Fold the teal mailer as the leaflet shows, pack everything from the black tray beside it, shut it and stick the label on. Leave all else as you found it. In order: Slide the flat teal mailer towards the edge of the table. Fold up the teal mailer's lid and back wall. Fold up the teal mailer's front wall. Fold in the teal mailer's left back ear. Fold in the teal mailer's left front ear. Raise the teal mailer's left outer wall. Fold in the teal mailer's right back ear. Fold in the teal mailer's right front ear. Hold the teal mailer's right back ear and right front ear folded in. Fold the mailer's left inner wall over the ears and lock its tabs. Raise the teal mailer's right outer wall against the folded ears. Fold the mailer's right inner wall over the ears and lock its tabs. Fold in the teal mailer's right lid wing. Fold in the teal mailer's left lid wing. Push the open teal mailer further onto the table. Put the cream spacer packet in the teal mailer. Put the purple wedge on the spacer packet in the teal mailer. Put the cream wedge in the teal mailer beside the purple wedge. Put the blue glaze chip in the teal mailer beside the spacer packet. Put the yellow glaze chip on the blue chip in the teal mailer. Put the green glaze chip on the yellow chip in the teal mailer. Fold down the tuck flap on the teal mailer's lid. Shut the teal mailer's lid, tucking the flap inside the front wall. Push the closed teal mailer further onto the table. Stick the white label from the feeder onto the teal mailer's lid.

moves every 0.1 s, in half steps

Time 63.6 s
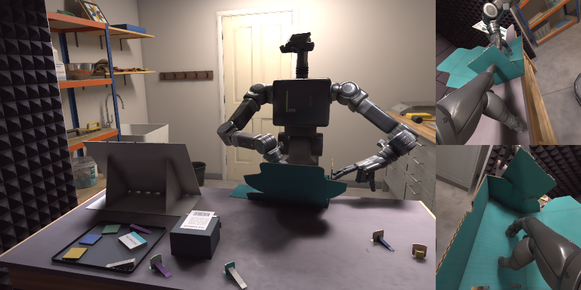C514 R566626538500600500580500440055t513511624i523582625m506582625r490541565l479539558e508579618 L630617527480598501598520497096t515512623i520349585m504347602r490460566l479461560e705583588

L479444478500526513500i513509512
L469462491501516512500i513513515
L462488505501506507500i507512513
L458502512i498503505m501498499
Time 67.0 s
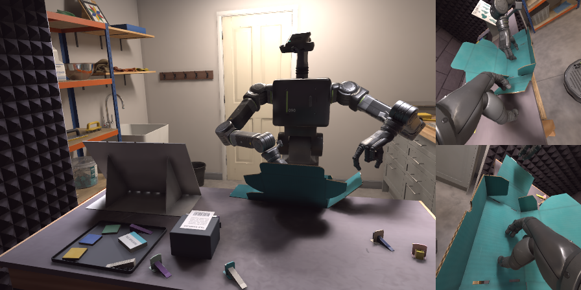C514 R564624538500600501578500437055t515512625i524583625m506582625r490541565l479539558e506579619 L636595523502600501600498506055t515484624i524417625m506411625r490460566l479461559e704571579

R420468543t500499500m500501501r500500501l500500501 L381504532498490504500m500505500l500500501
R410474551500502500500 L379506531t500496500i500502500m500501500
R403478550500504500500 L380510529499496502500t501480498i499510500m500507499r500500498l500500498
R401482544499506497500 L382514526t499500500i500500501m500502500r500501500l501500500
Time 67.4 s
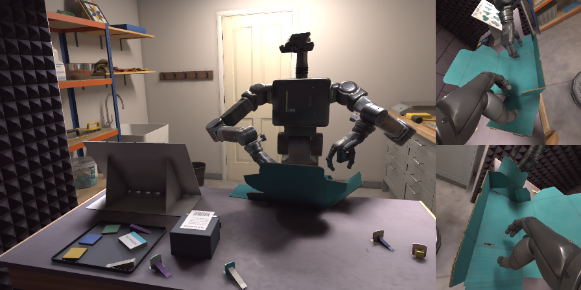C514 R545619548500600500576500435057t515511625i524583625m506583626r490541566l479539559e494577630 L610597529501600500599499512045t516479624i523422625m506417625r490459565l478461559e692575574

R401488542497508496500 L383520524t500505500i500497500
R397488540497510496500e449478570 L385528523500502500500l500500501
R399490541497510496500 L396542519
R405488537496510496500 L408560514499504502500
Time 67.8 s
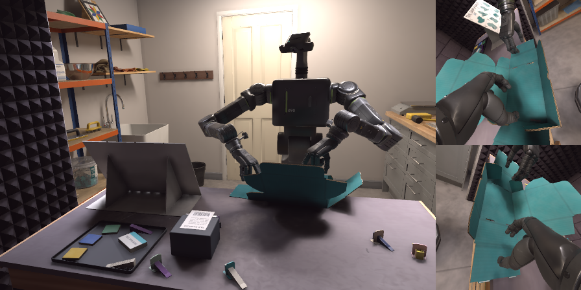C514 R525617555503600497572496430057t515511625i524583625m506583626r490541566l479539559e484573644 L588604533501600501599499511057t515489624i523417625m506417625r490460566l478461560e676579570

R437494527 L435586505499504502500
R474496512500504500500 L462602499499504502500
L488598496
L502578496
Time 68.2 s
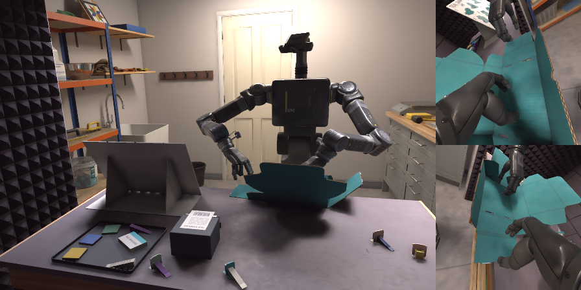C514 R519616557504600497570495429057t515511625i524583625m506583626r490541566l479539559e482571650 L580622532500600501600499508057t515489624i523417625m506417625r490460566l478461560e668586573

R504498500500500500500 L504558500
L504542502
L504526504
hold
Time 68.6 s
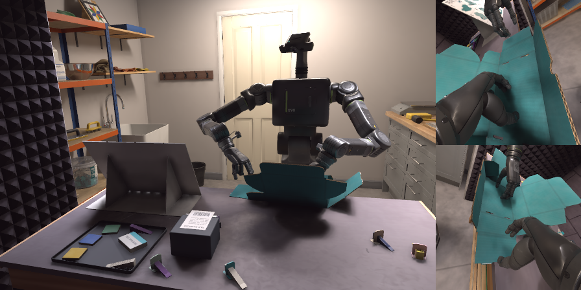C514 R519616558504600496570495429057t515511625i524583625m506583626r490541566l479539559e482571650 L580626532499600499600501509057t515490624i523418625m506418625r490460566l478461560e667588575

L505526503501502498500m500498501
Lt500499501i501499501
hold
Li501498501m500497501
Lm500497501
Lt499498501i501497500
R504498497
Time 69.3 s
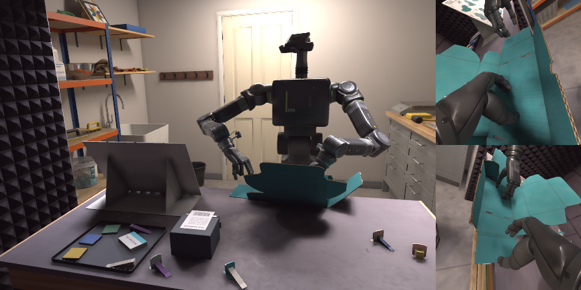C514 R520616558504600496570495429057t515511625i524583625m506583626r490541566l479539559e482572649 L580626532499600499600501508057t516490625i524418626m506418625r490460566l478461560e667588575

Lm501496501
Li501497500m501496500
hold
Lt498498500i500497500
Lt499499500i500499500m500499500
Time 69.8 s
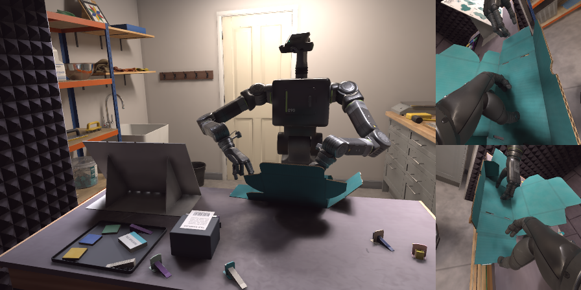C514 R520616558504600496570495429057t515511625i524583625m506583626r490541566l479539559e482572649 L580626532500600499600500508058t516490625i524417625m507416625r490460566l478461560e667588574

R489500495502506501500t500494500i500506500m500505500 Lt500491499i499504500m499505500r500499498l501500498
R464500491504518504500t500488500i500511500m500511500 Lt500483498i499509499m499510499r500500497
R446504477506522505500t501484500i500515500m500516500 Lt501479497i499510499m499512498l501500497
R446508460506516505500t501483498i500514500m500517499 Lt501482498i499508499m500506499r500500497l501500497
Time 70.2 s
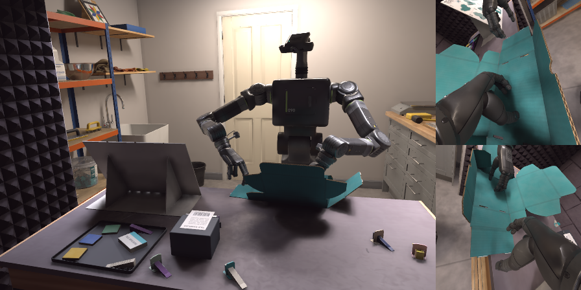C514 R513617555501600499562498422084t515497625i524596626m506596626r490541566l479539559e481571649 L580626532500600499600500508048t515486624i523421625m506426624r490460563l479461557e667588575

R458514436504504502500t500488498i500510499m500513499 Lt500487499i500503500m500499500r500500497
R468520417501492503500i500507499 Lt500495500i500500501m500495501r500500497l501500498
R473524406499486502500i500504499m500503500 L505526503t500498500m500495501r500500497l500500498
R477524403499486502500t500499500 Lt500500501i500498501m500496501
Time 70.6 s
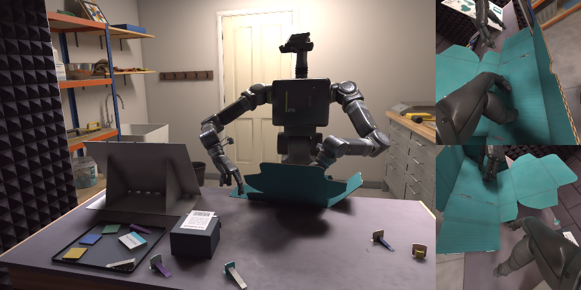C514 R506621540501600500566500425096t515488623i524606624m507606625r490541566l479539559e488572635 L580626532500600499600500508047t515484624i523423625m506421625r490460560l479461554e667588575

R490520419500488500500 Lt500501500i500497500m500497500r500499499l500499499
R515510447 Lt500502500i500496500r499498500l500499500
R537504471 Lm500498500r499499502l500499502
R545500482 Lt500502501l500500502
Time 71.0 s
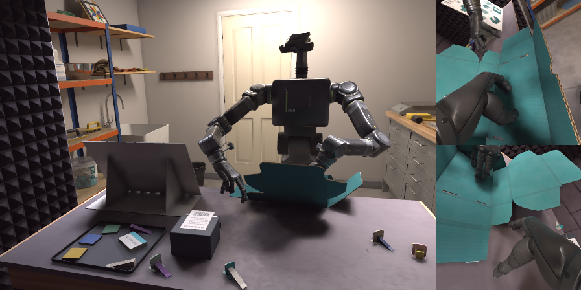C514 R509623530501600500569500428096t515488623i524606624m507606625r490541566l479539559e498570621 L580626532500600499600500508049t516485624i523423625m506419625r490459561l479460555e667588575

R541508498499500502500 Li500495501r500500503l500501502
R533518523e484516528 Lt500503501l500501502
R524516546500502500500e467518553 Lr500500502
R522496558500506500500e457512563
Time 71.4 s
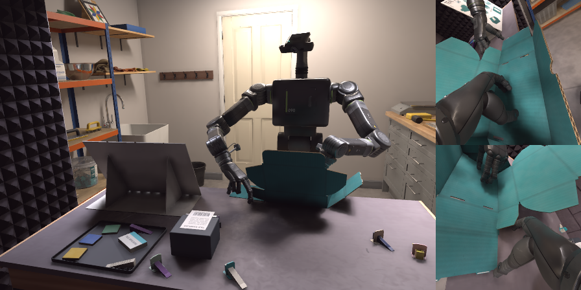C514 R515625535500600500568500427096t515488623i523606624m507606625r490541566l479539559e496573625 L580626532500600499600500508049t516485624i523423625m506419625r490459563l478461557e667588575

R526472556500510500500e456500561 Ll501500501
R536460549500516500500i501500500 Lr500500501
R547458540500520500500
R559464530500520500500
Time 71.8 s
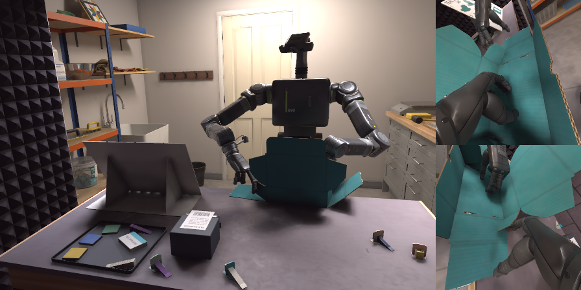C514 R522618544500600500559500419096t515488623i523605624m507606625r490541566l479539559e488573636 L580626532500600499600500508049t515485624i523423625m506419625r490459564l479461558e667588575

R567470518500520500500
R572480507501518498500
R575492498501516498500
R573506488500512500500
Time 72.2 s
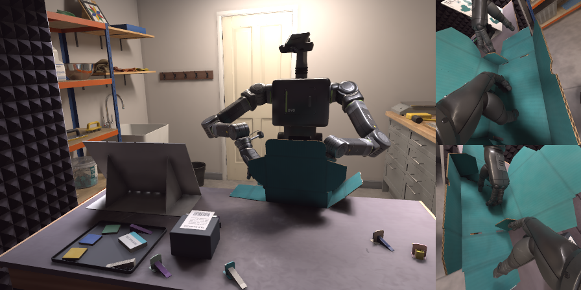C514 R536615546500600500549500413096t515488623i523605625m506606625r490541566l479539559e489573636 L580626532500600499600500508049t515485624i523423625m506418625r490459564l479461558e667588575

R568520476502510501500i501502499
R559532467502510501500
R545532469500508500500i500501500
R523520480
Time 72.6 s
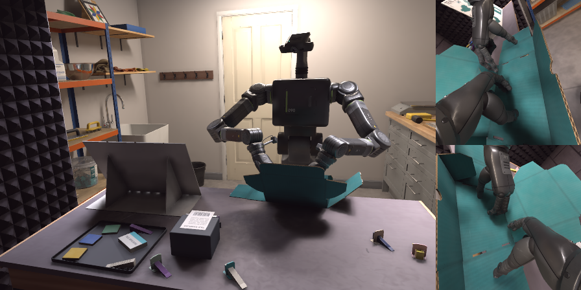C514 R547621540500600500544500410096t515488623i524604625m506605625r490541566l479539559e496578629 L580626532500600499600500508049t515485624i523423625m506418625r490459564l479461558e667588575

R492500503
R456484529500494500500m500502500
R422478544500490500500
R401484540500490500500
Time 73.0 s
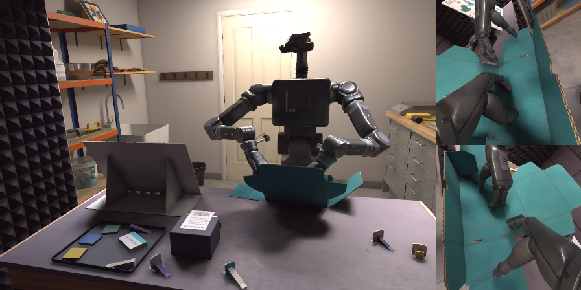C514 R539619545500600500547500411096t515488623i524606624m506607625r490541566l479539559e491576634 L580626532500600499600500508049t515485624i523422625m506418625r490459564l479461558e667588575

R408494536
R440500544499500497500m500499500
R472502555497504496500
R485504560496506498500
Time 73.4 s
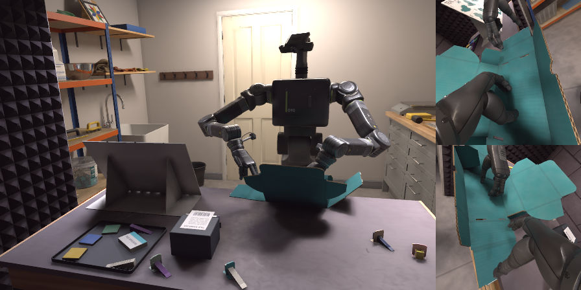C514 R526618554501600498548498412096t515488623i524606624m506607625r490541566l479539559e484573646 L580626532500600499600500508050t515485624i523423625m506418625r490459564l479461558e667588575

R484506572496508498500
R476508593495512497500e462468602
R484512611491516495500
R510516617489520495500
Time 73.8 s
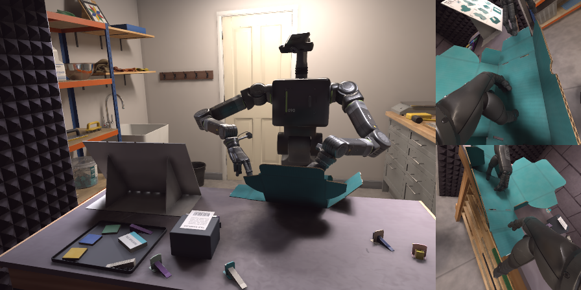C514 R522620574503600493539492408096t515488623i524606624m506606625r490541566l479539559e477568666 L580626532500600499600500508050t515485624i523423625m506418625r490459564l479461558e667588575

R533518604489518495500
R537516582491516495500
R534514562493514496500
R529512553493512496500
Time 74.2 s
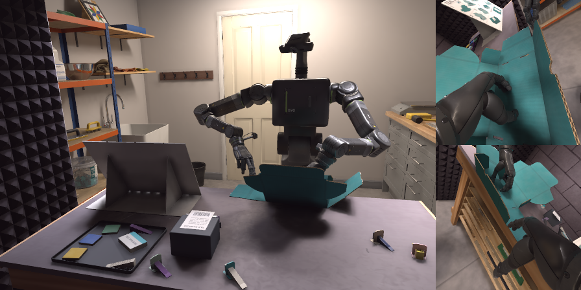C514 R529623590504599485528485405096t515488623i524606624m506606625r490541566l479539559e475564682 L580626532500600499600500508049t515485624i523423625m506418625r490459564l479461558e667588575

R534512539495512497500
R546510510498512499500
R556508486500512500500
R558506473500512500500
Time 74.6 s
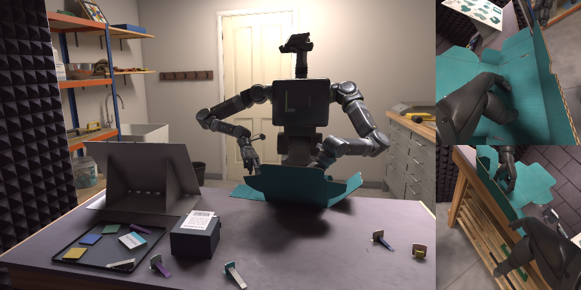C514 R536625593504598483521482404096t515488623i524606624m506606625r490541566l479539559e478570683 L580626532500600499600500508049t515485624i523423625m506418625r490459564l479461558e667588575

R544506466502510501500
R514502455504506502500
R488494445505500503500
R481480441510496503500
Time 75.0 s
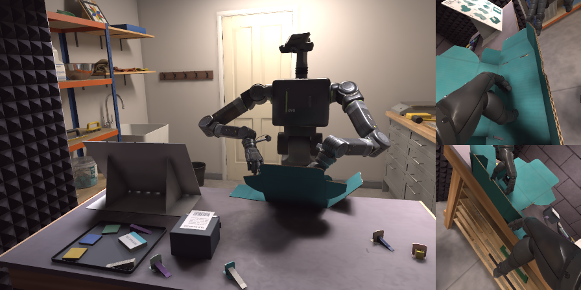C514 R540625584503599485517485403096t515488623i524606624m507606626r490541566l479539559e482580675 L580626532500600499600500508049t515485624i523422625m506418625r490459564l479461558e667588575

R489466438514490503500m500501500
R500460437516482504500
R512464437516478504500
R528472440513476505500
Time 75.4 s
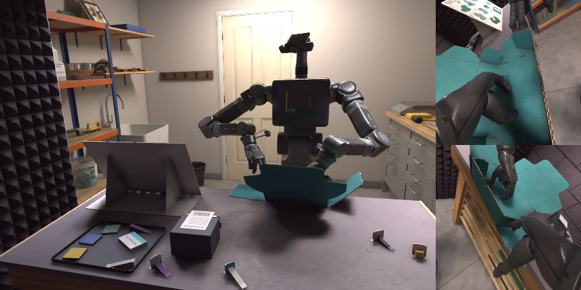C514 R540618573501600496529496404096t515488623i524604625m506606626r490541566l479539559e483579661 L580626532500600499600500508049t515485624i523423625m506418625r490459564l479461558e667588575

R542484447510476503500m500502499
R553498457505478503500
R557514471504476502500m500499500
R556528486502472501500i501503499m500499500
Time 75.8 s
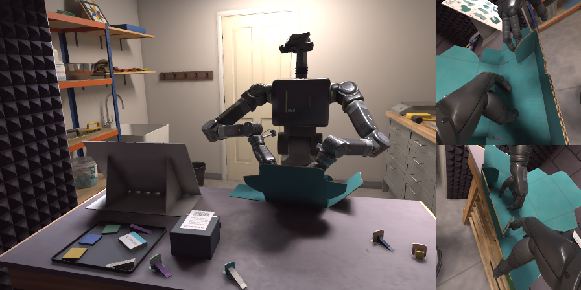C514 R550619566500600500544500410096t515488623i523605624m507607625r490541566l479539559e488581647 L580626532500600499600500508049t515485624i523423625m506418625r490459564l479461558e667588575

R545528496500474500500
R527518500
R497502501500500500500
R464490500499516497500
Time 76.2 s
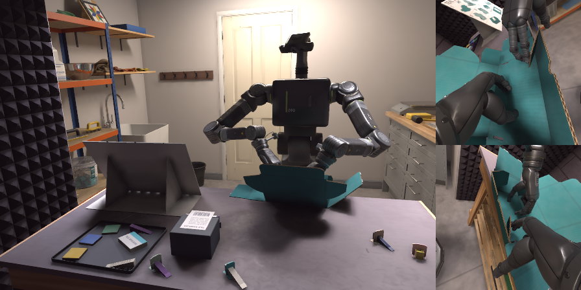C514 R554622566500600500552500414096t515488623i524607624m506606625r490541566l479539559e490583644 L580626532500600499600500508049t515485624i523423625m506418625r490459564l479461558e667588575

R434486507498526499500e468478542
R415488527496524498500i500499500
R419476528496514498500
R437446509502498501500i500499500
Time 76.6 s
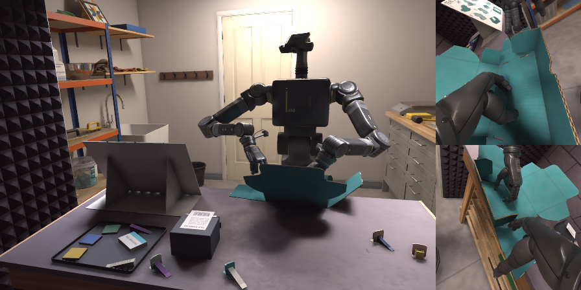C514 R538617570501600498539498408096t515488623i524606624m506606625r490541566l479539559e483577655 L580626532500600499600500508049t515485624i523423625m506418625r490459564l479461558e667588575

R462428481504492496500
R483442467506500483500
R493464465505512471500
R497474467505518464500
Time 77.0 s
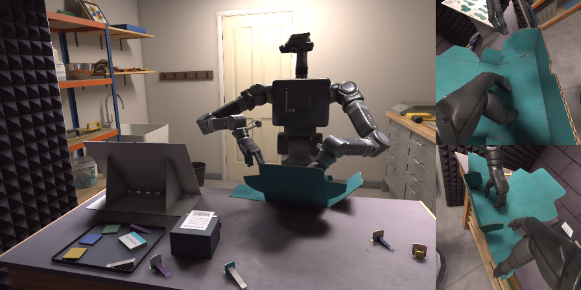C514 R535607565514599501537496407096t515488623i524606624m506606625r490541566l479539559e481572654 L580626532500600499600500508049t515485624i523423625m506418625r490459564l479461558e667588575

R497476467505520464500
R497478470505520464500
R499482470505518464500
R499484470503518463500
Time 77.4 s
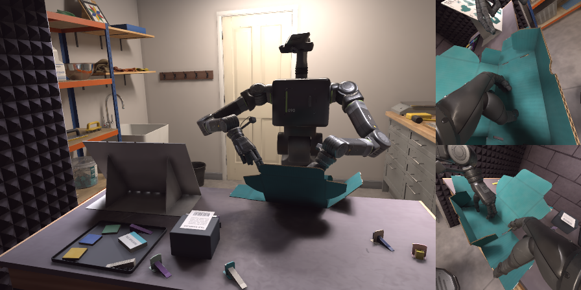C514 R535603560535594501524492403096t515488623i524606624m506606625r490541566l479539559e482574653 L580626532500600499600500508049t515485624i523423625m506418625r490459564l479461558e667588575

R501486471503518463500
R503488472505518464500
R505490471504518466500
R507492472505520464500
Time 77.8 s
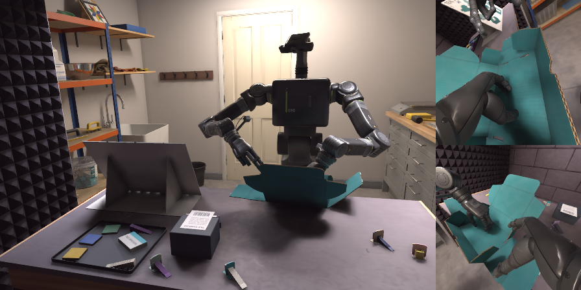C514 R536600554559581497508490401096t515488623i524606624m506606625r490541566l479539559e484577653 L580626532500600499600500508049t515485624i523423625m506418625r490459564l479461558e667588575

R506494479504516470500
R505498487502510483500
hold
hold
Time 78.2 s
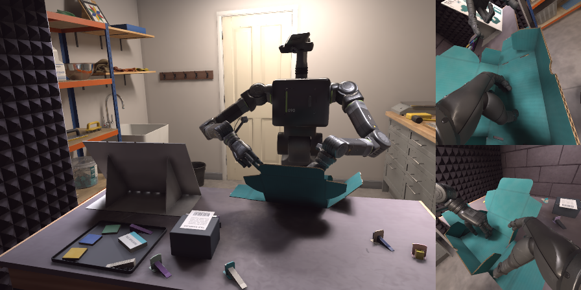C514 R537599552567574494501491400096t515488623i524606624m506606625r490541566l479539559e485580653 L580626532500600499600500508049t515485624i523423625m506418625r490459564l479461558e667588575

hold
R505498489502506487500
R508496479503514472500
R511498474505518464500
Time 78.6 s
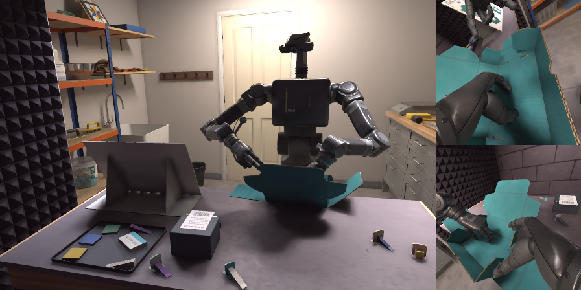C514 R538599549574566490494492400096t515488623i524606624m506606625r490541566l479539559e486581653 L580626532500600499600500508049t515485624i523423625m506418625r490459564l479461558e667588575

R510500471505518464500
R510502471505518464500
R512506472505520464500
R513508471505520464500
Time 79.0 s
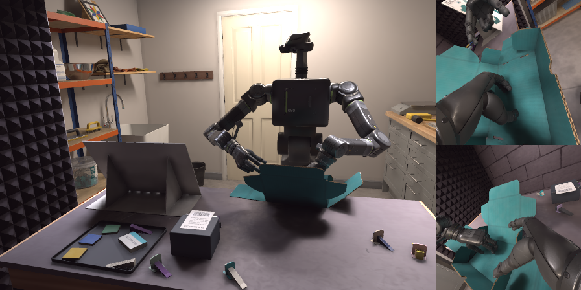C514 R541598544587547482481498402096t515488623i524606624m506606625r490541566l479539559e490587653 L580626532500600499600500508049t515485624i523423625m506418625r490459564l479461558e667588575

R514512469505520464500
R514514467502518465500e530530495
R514514467502518465500
R515514465505518464500
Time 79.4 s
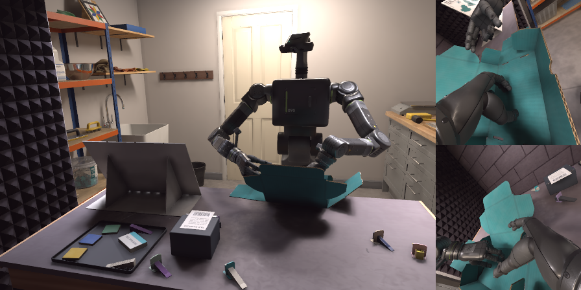C514 R543600537593525472469506405096t515488623i524606624m506606625r490541566l479539559e496593651 L580626532500600499600500508049t515485624i523423625m506418625r490459564l479461558e667588575

R516514468505518467500
R512510477502512479500
hold
R502500496501502498500
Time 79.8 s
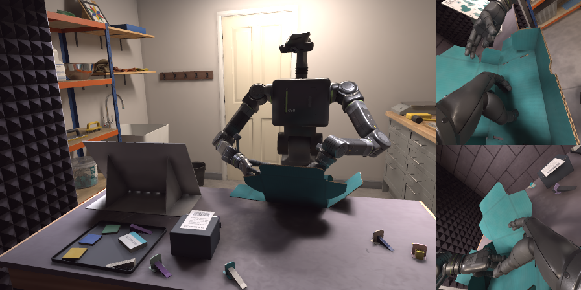C514 R545601533593514466464512407096t515488623i524606624m506606625r490541566l479539559e501597650 L580626532500600499600500508049t515485624i523423625m506418625r490459564l479461558e667588575

hold
hold
hold
Rt499490496i497499501m498500500
Rt499483492
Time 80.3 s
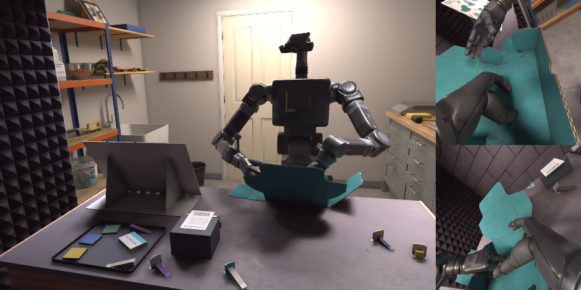C514 R545601533593514466464513408096t515486622i523606624m506606625r490541566l479539559e501597650 L580626532500600499600500508049t515485624i523423625m506418625r490459564l479461558e667588575

Rt499484492i498500500
Rm499500500
hold
hold
hold
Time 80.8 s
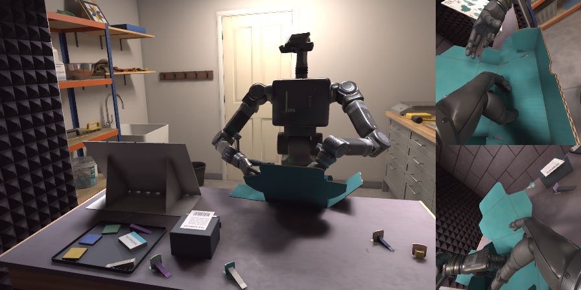C514 R545601533593514466464512408096t513470614i521606624m504606625r490541566l479539559e501597650 L580626532500600499600500508049t515485624i523423625m506418625r490459564l479461558e667588575

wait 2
R499512497
R499522497
R502528496503500499500
R501526498
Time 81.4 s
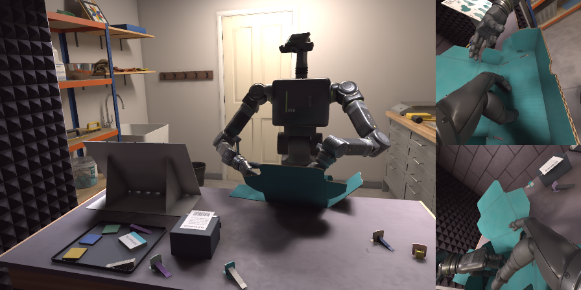C514 R545604533593514466464513408096t513470614i521606624m504606625r490541566l479539559e503598650 L580626532500600499600500508049t515485624i523423625m506418625r490459564l479461558e667588575

R504524504504500497500
R505520512505502498500
R508510520505502498500
R510506525m498499501
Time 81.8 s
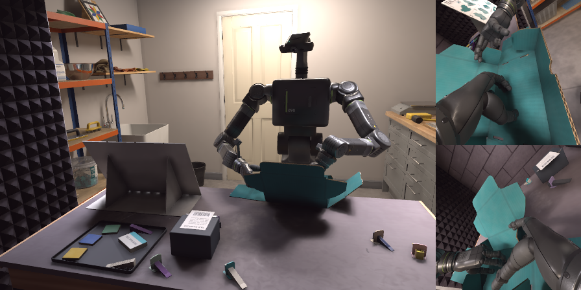C514 R546608535593514465463515408096t513470614i521606624m507608625r490541566l479539559e503599652 L580626532500600499600500508049t515485624i523423625m506418625r490459564l479461558e667588575

R512506529m495497501
R515508528505498498500m492495502
R515510528m490492502
R515514528m490491502
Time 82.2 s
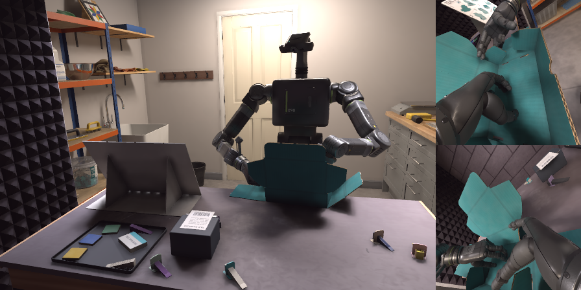C514 R548607540593514465463515408096t513470614i521606624m507606626r490541566l479539559e501599657 L580626532500600499600500508049t515485624i523422625m506418625r490459564l479461558e667588575

R513520527m490492501
R512524526505498498500m490497499
R509530518497498501500m490504497
R506534510488496505500m489513495
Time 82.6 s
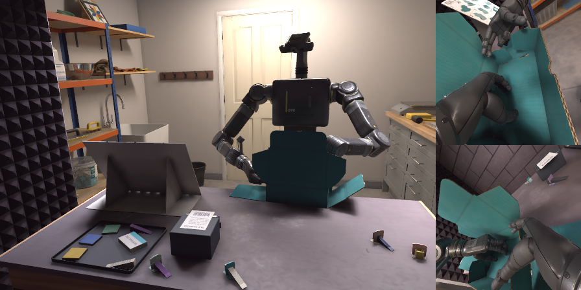C514 R549607545593514465463513408096t513470614i521606624m505598627r490541566l479539559e501600661 L580626532500600499600500508049t515484624i523422625m506418625r490459564l479461558e667588575

R503540504483496507500m488516495
R498542504484496505500m488519494
R497538501492498503500
Rt498502501m488507499
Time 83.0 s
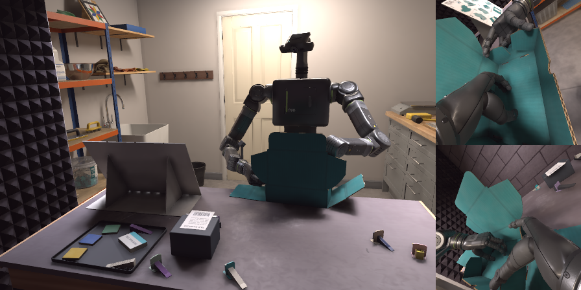C514 R550610546593514465466495406096t518470614i521606624m506616622r490541566l479539559e511607663 L580626532499600499600501508049t515483624i523421625m506418625r490459564l479461558e667588575

Rt495504502m488496503
Rt492505503m488494504
R496526498t491506503
Rt490504501
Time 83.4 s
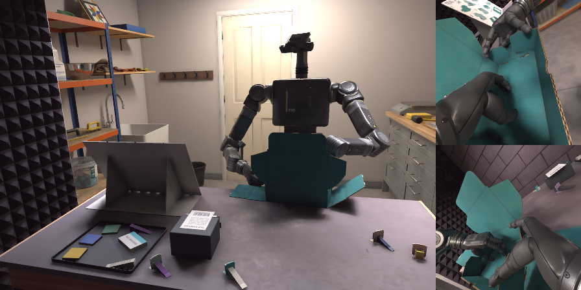C514 R550610546593514465465494406096t519476618i521606624m506614625r490541566l479539559e511607663 L580626532500600499600501508049t515484624i523422625m506418625r490459564l479461558e667588575

Rt492505501m491497500
Rt497518505m490490500
Rt498520506
Rt497516504
